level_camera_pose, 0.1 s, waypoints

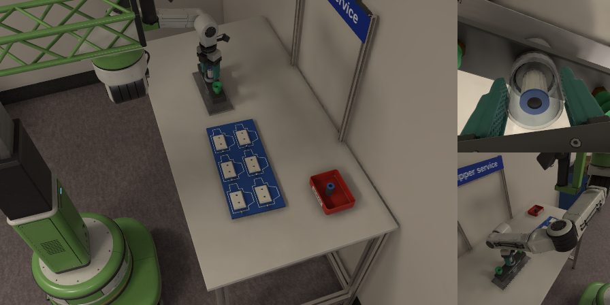R -121 1236 1403, 0 100 0, 74 0 -67, 58. Base. Camera 1348, -3 79 62, 100 4 0
R470809601500600500574500433058 B500500500

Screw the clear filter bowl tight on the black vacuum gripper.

R470809601500600500574500433094
